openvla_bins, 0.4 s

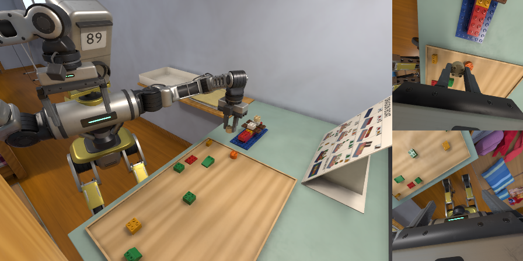R -291 -42 496, -1 83 56, -83 30 -47, 110. L 142 -13 813, -2 83 55, 76 37 -53, 30. Base. Camera 563, 1 -83 -56

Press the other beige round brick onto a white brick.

128 128 128 128 128 128 255 184 95 163 128 128 128 0 128 128 128
